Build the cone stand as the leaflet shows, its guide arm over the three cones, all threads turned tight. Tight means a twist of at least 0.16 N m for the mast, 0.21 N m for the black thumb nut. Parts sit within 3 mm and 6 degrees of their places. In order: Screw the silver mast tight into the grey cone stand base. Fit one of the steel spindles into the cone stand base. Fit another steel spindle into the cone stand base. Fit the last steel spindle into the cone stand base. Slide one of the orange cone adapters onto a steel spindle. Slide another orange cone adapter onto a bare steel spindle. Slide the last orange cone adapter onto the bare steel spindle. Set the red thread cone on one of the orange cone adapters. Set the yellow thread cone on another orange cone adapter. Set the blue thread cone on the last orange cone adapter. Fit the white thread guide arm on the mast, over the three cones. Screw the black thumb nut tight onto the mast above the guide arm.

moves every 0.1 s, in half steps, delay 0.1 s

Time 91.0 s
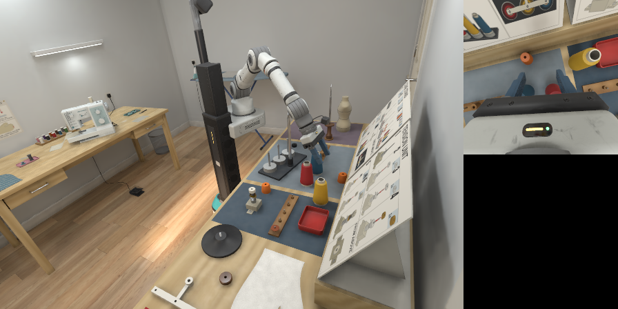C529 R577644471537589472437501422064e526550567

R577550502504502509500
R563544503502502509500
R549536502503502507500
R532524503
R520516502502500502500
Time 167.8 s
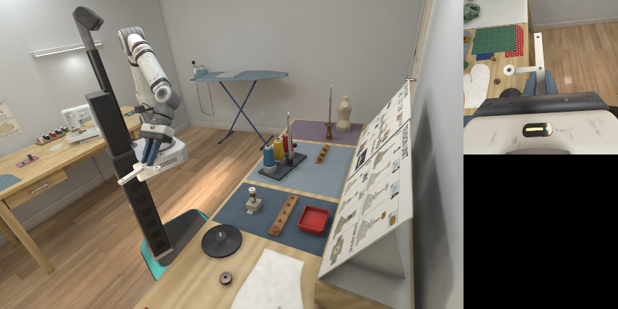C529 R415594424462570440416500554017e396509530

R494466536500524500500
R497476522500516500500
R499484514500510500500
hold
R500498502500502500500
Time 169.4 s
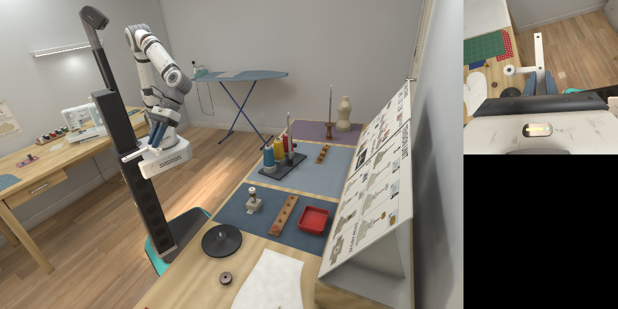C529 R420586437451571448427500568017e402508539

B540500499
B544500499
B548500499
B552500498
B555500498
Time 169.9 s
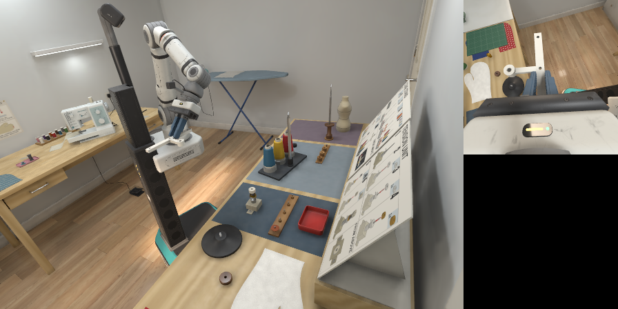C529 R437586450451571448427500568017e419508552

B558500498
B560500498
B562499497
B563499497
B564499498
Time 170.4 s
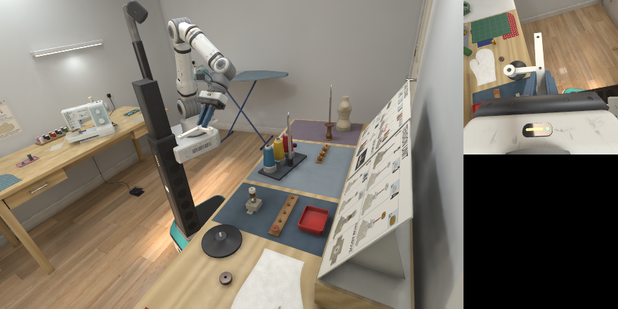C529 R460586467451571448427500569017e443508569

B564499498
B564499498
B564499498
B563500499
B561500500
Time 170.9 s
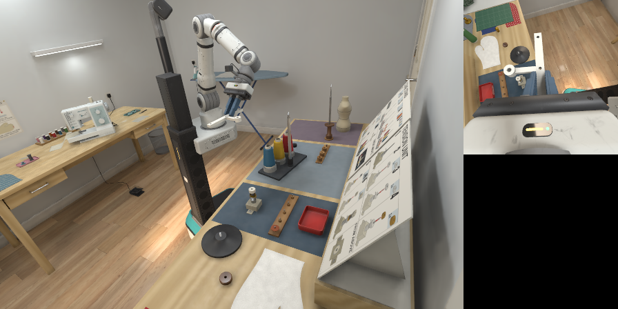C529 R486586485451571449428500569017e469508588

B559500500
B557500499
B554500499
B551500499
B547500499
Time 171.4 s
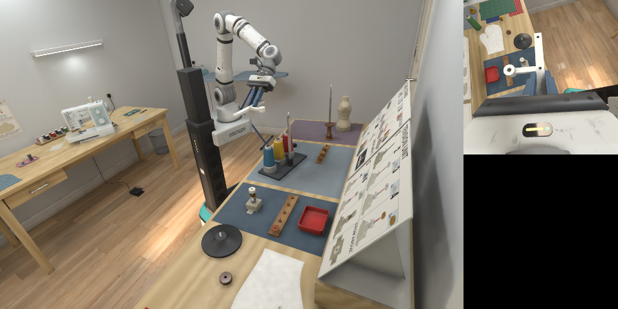C529 R510586503451570449428500569017e493508605

B543500499
B539500498
B535500498
B530500498
B525500499
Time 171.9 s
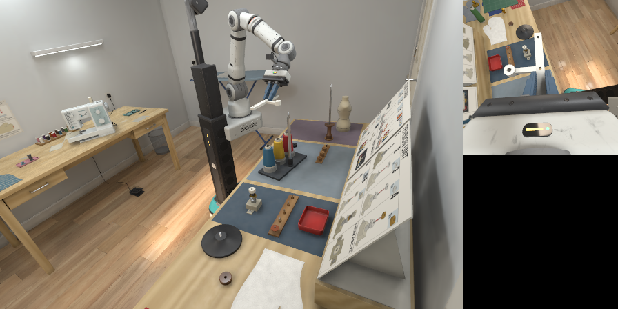C529 R527586515451570449428500569017e510508617

B519500499
B514500499
B508500499
hold
hold
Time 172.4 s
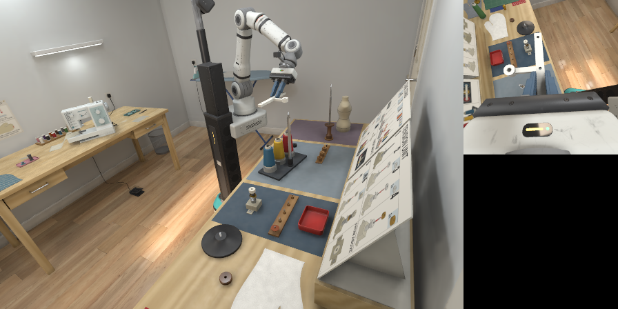C529 R535586520451570449428500569017e518508622

R497514497 B500500500
R497530495
R493542494
R491542492
R493532494498502500500
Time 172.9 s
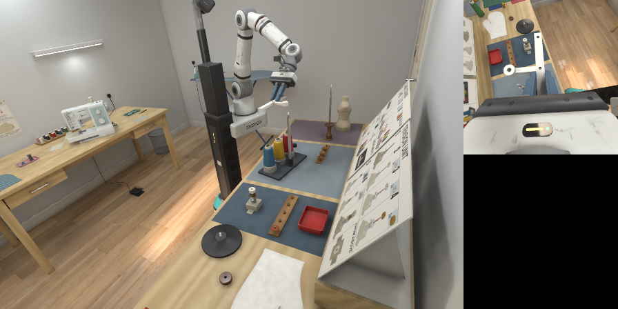C529 R534591519451571449428500569017e519509620

R498522498
R500510500
hold
hold
hold
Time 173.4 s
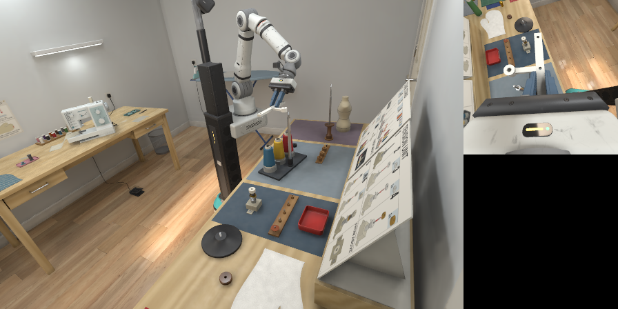C529 R533596519450570449428500570017e520509618

hold
R509500508500498500500
R517502516
R522504523500496500500
R520506523
R515508517
R510508510500498500500
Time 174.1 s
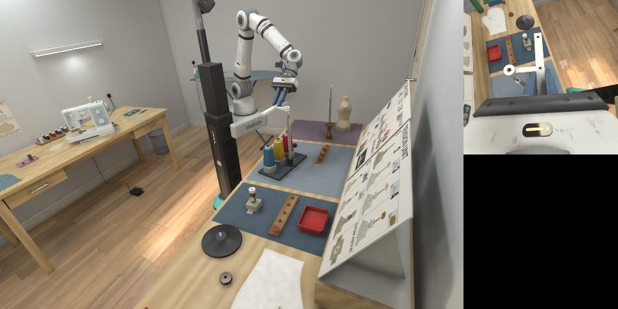C529 R536597522452570448427500568017e520509620

hold
hold
R500500500
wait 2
R500502500
R500506500
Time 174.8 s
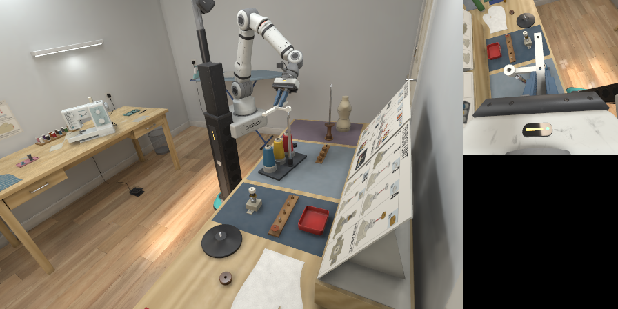C529 R538598524452570447426500568017e521509620

R500510500
R500512500
R500512500
R500510500
R500510500
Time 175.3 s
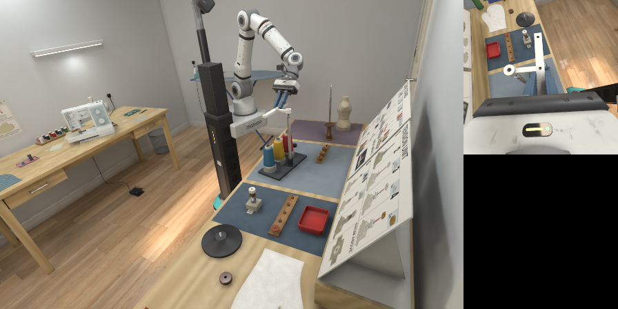C529 R538601524452570447426500568017e521509619

R500512500
R500512500
R502512500
R500510500
R500512500
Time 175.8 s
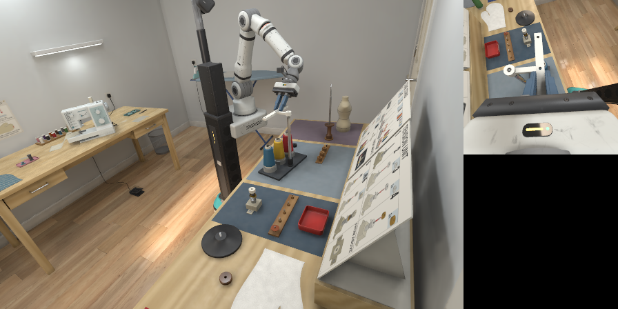C529 R538604524452570447426500567017e522510618

R500512500
R500512500
R500510500
R500510500
R500512502
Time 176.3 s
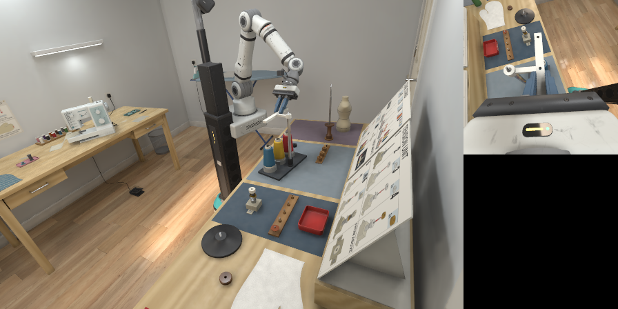C529 R538606523452570447426501567017e523511616

R500516500
R500498500502500500500
hold
hold
hold
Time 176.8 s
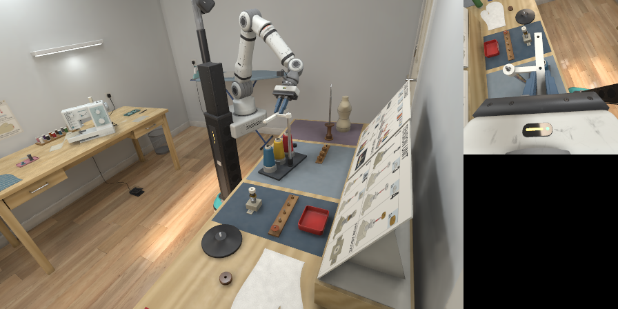C529 R538607524452570447426501567017e523511617

hold
hold
R500500500502500500513
hold
hold
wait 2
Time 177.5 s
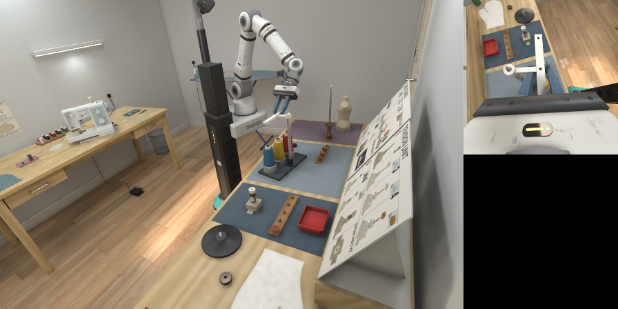C529 R538607524452570447426500567030e523511616

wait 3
R500480500
R500458500
R502438500500498500500
R503432503500496502525
R510444502499488506500
R514464503500480510500
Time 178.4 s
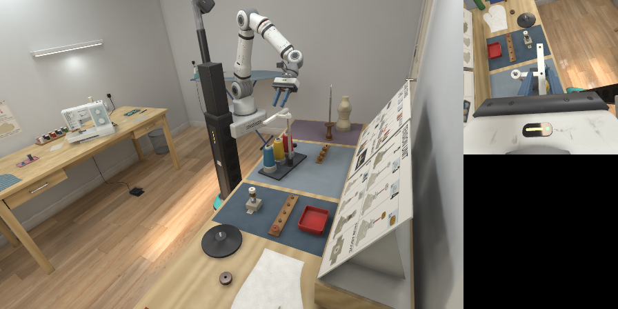C529 R538596524453570447425500566030e520508621

R520482502501472515500
R524494503503468517500
R527502506504464517500
R530506504504462517500
R528508504504462517500
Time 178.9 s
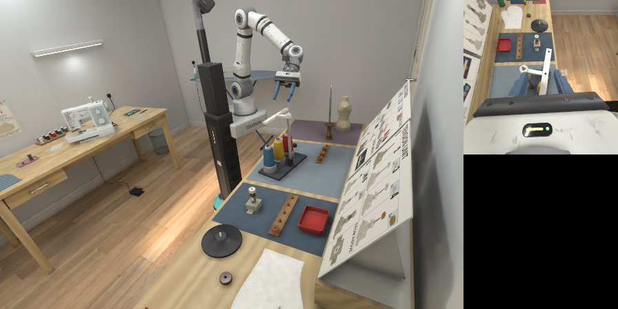C529 R543591525458566437412489547055e518507626

R528510504503464517500
R529510506503464517500
R529510506503464517500
R527512506504462517500
R529512506504462517500
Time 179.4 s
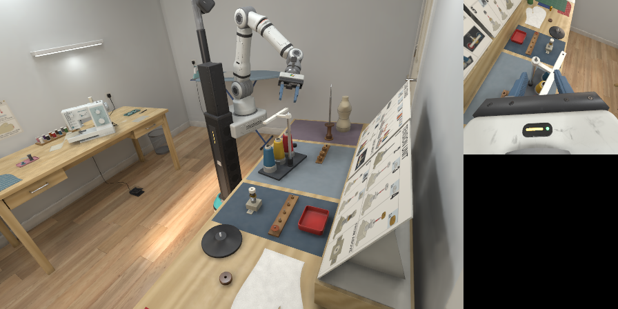C529 R551594526470562427405474517055e518506628

R529512508503464517500
R531512509503464517500
R529516508504464517500
R529516508504462517500
R529520510504462517500
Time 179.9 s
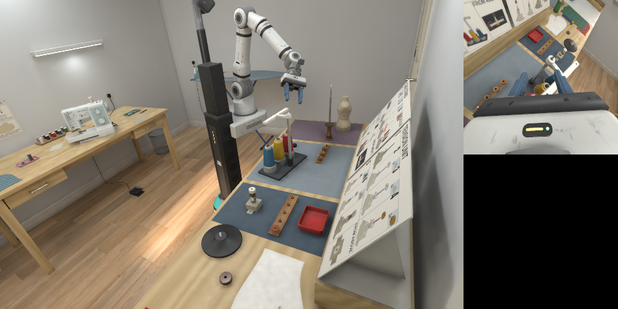C529 R558597528485561422410459485055e517506630

R528520512503464517500
R526522514503464517500
R526524514504464517500
R523526515504464517500
R523528517504462517500
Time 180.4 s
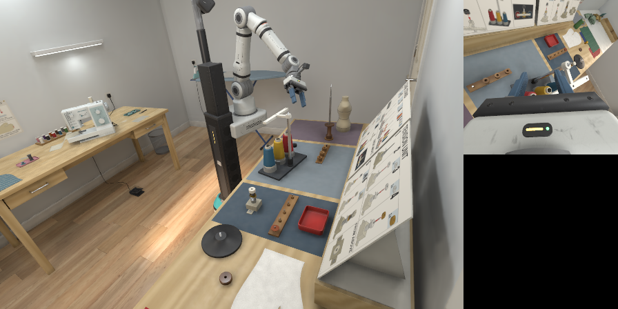C529 R565602531501562422427447457055e517506630

R520530521506462518500
R518532522506464518500
R516534522506464518500
R513534523506464518500
R509534524506464518500
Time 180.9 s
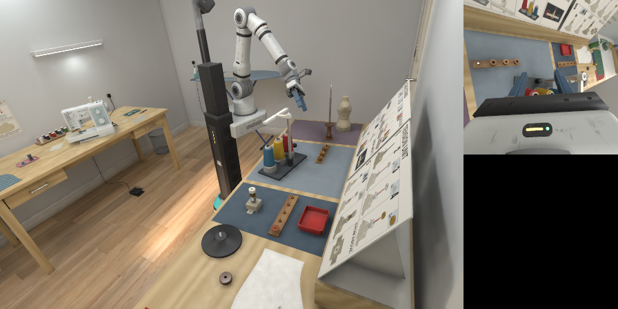C529 R570610536515567427454440435055e518506629

R509534524506464518500
R507536524506464518500
R505536524506464518500
R503536525506464518500
R503536523506464518500
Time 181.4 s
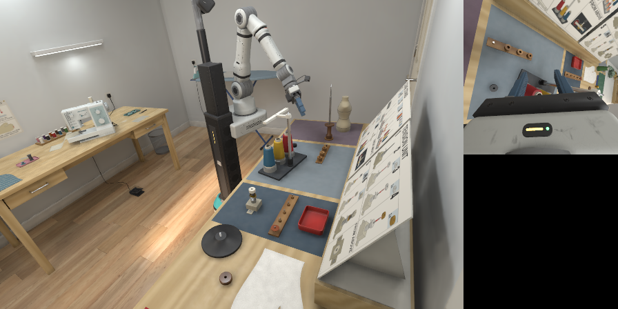C529 R572619542525574437487438422055e518507627

R503538523506464518500
R501538523508464518500
R498538520508464518500
R498536518506464518500
R498536518506464518500
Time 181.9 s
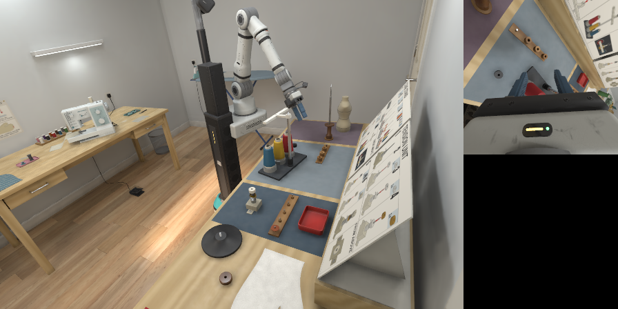C529 R572629548530582451522444420055e520508623

R496536520508464518500
R494538517508466518500
R493536515508466518500
R493536515508466518500
R491534514508464518500
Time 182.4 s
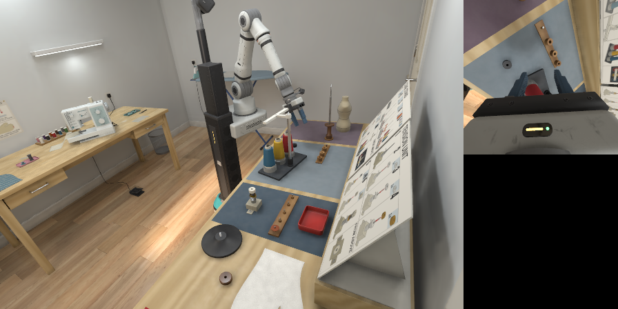C529 R571638552529589465553455429055e523510617

R491536514508464518500
R491536514508464518500
R491536514508464518500
R489534512508464518500
R489534512508466518500
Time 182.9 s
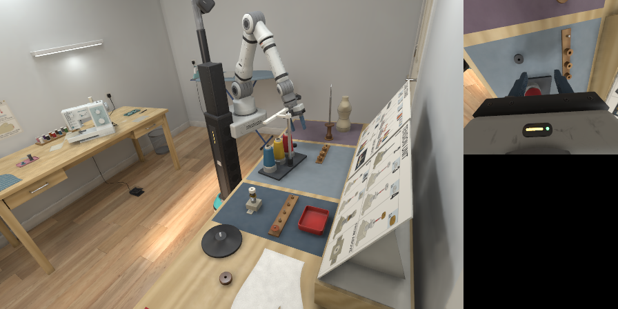C529 R569647556523595480580470447055e527514610

R489534512508466518500
R489534514508464518500
R487534512506464518500
R488532510506466518500
R490530510507468516500
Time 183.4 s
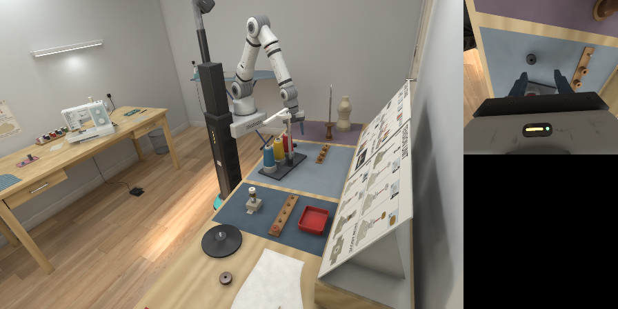C529 R566656558511599492596487473055e532519603

R492524509507474514500
R492520509506480511500
R495514505503486507500
R497508503501490504500
hold
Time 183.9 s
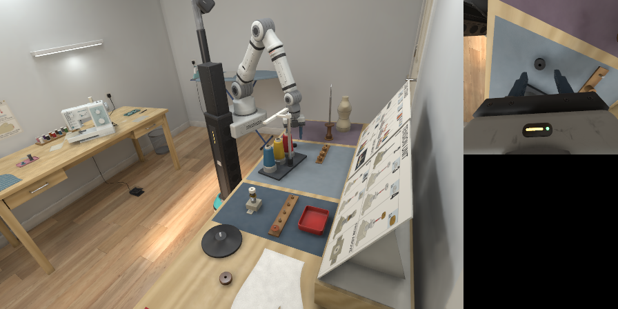C529 R564662561501600499600499494055e537523599

hold
hold
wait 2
R501516504
R500532508
R500546508502500500500
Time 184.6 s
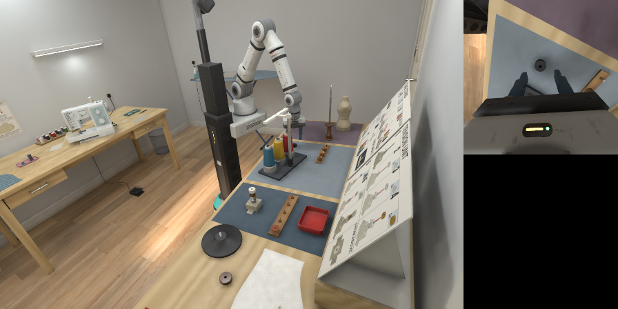C529 R564665561500600499600500496055e537524598

R501546506
R499538504
R499526504
hold
hold
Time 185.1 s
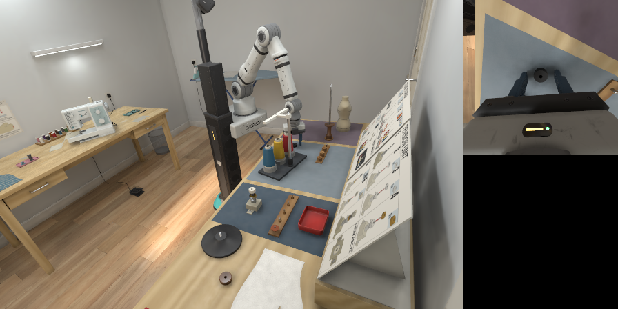C529 R564674562500600500600500496055e542530593

hold
R500500500500500500460
R500500500500500500460
R500500500500500500460
hold
R500500500500500500460
R500500500500500500464
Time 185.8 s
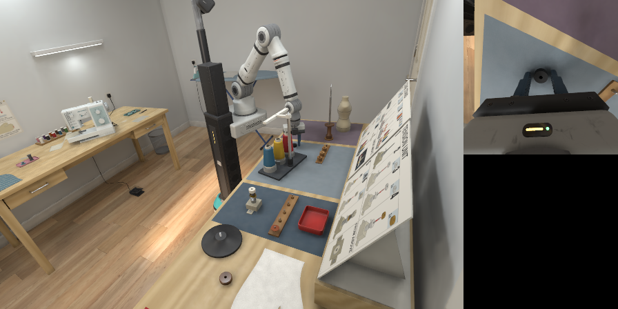C529 R564674563500600500600500496037e542530593

hold
hold
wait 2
R500482500
R502460498
R505432495498494500500
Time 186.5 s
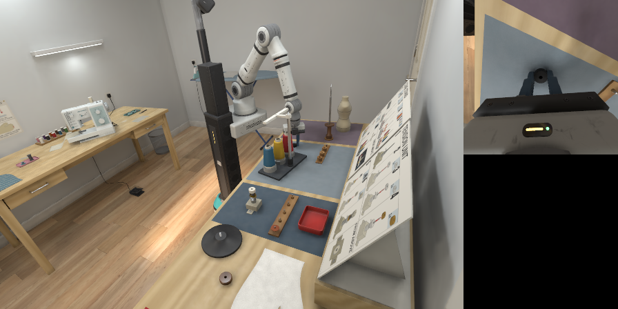C529 R564673562500600500600500496026e542529593

R510414490498488500500
R517400479498480502500
R521396470499474504500
R524396462499468504500
R523400458497466503500
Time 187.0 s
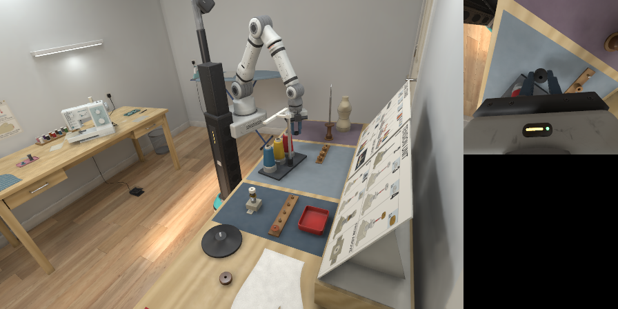C529 R567651559499600498600501509026e534518605

R519402451497464503500
R512404445497464503500
R502408435500464502500
R491414428500466502500
R479420424500466500500
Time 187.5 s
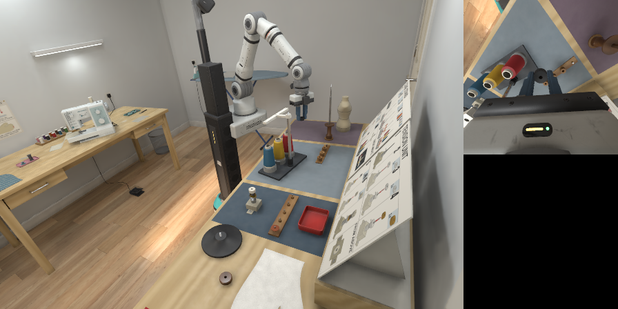C529 R571626546498600496592504539026e528514610

R472426422500466500500
R465428423502466500500
R461428422502466500500
R459430424502466500500
R456434427502468500500
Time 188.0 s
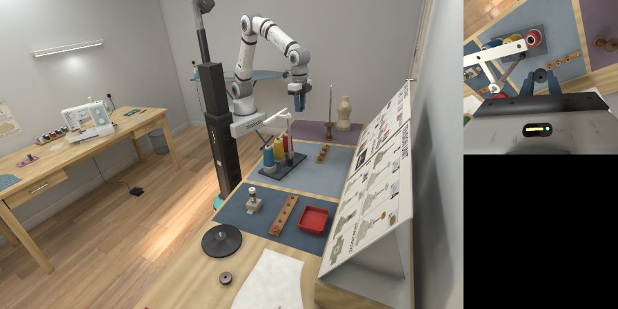C529 R563607526499600496576503564026e524515606

R457446432502470498500
R462458439502472498500
R470482451502478500500
R479502463502484500500
R488516479502490500500
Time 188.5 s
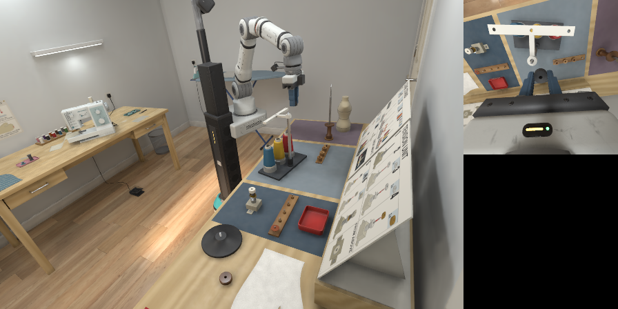C529 R553594510500600499558501582026e521519597

R494516491
R498510500
hold
hold
hold
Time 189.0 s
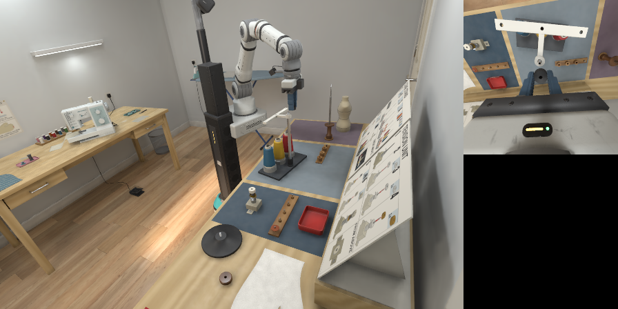C529 R551597507500600499554501584026e521521594

hold
R488504508
R479508514
R476510515
R483510511
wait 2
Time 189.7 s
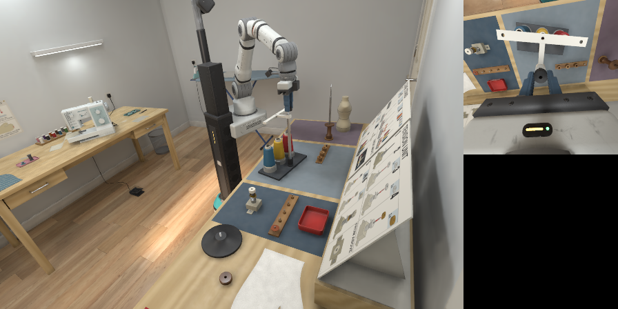C529 R547599510500600499554501584026e519519596

hold
R500502500
R500508500
R500512502
R500512502
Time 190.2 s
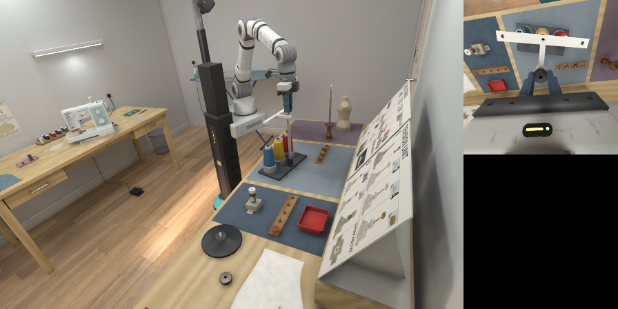C529 R547601510500600499554501584026e519519596

R500510500
R500512500
R500512500
R500500500
hold
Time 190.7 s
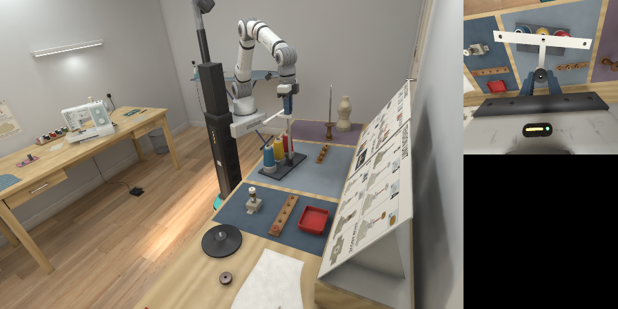C529 R547603510500600499554501584026e519519596

hold
hold
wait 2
R502500500500544500500
R502500500500588500500
R500500500500612500500
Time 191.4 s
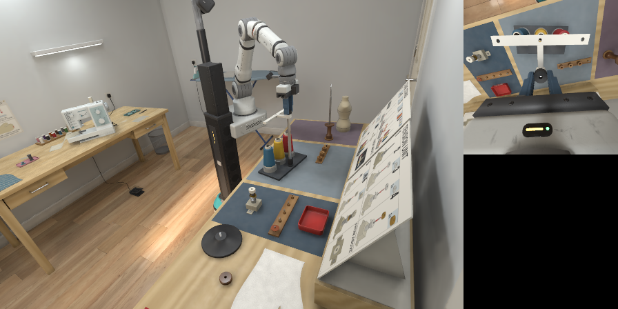C529 R547603510500600499569501572026e519519596

R500500500500614500500
R500500500500614500500
R502500500500614500500
R502500500500614500500
R502500500500616500500
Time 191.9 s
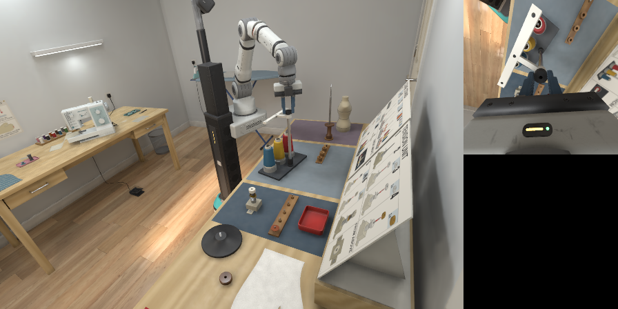C529 R547603510500600499598500482026e519519596

R502500500500616500500
R502500500500614500500
R502500500500614500500
R502500500500614500500
R502500500500614500500
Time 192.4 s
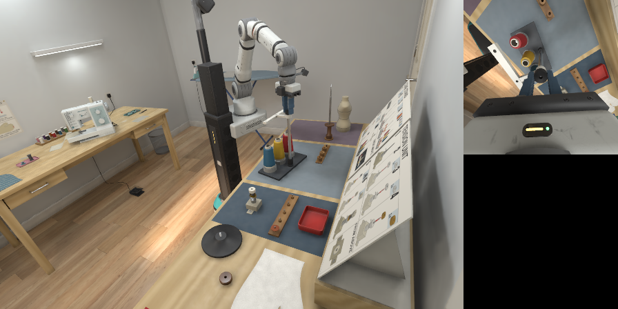C529 R547603510500600499537500407026e519519595

R502500500500614500500
R502500500500616502500
R502500500500616502500
R502500500500614500500
R500500500500606500500
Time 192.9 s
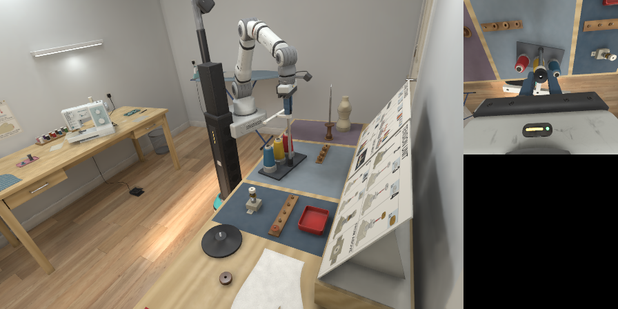C529 R547603510499600500442499419026e519519595

R500500500500570500500
R500500500500530500500
hold
hold
R502500500500500500511
hold
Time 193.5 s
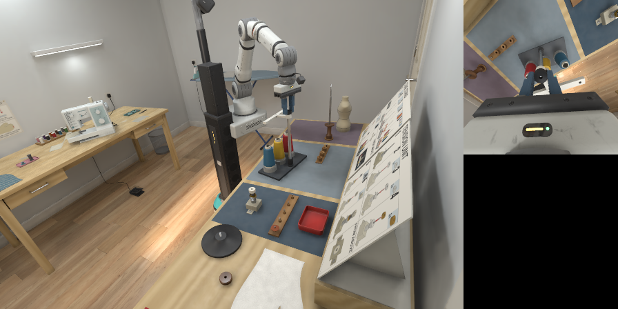C529 R547603510500600500414500449026e519519595

hold
hold
hold
hold
R500500500500492500500
R500500500500454500500
